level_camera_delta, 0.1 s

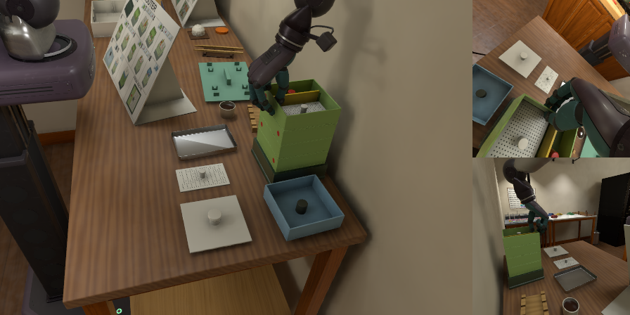R 106 435 657, 23 97 7, -92 24 -29, 0, tips 15 38 124, 23 51 125, 5 52 124, -10 40 63, -21 40 57. Base. Camera 625, 4 67 74, 100 -6 0

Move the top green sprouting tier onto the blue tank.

R500487500500500500500t502521491i497489495m500492496r500500498l500500498 B500500500
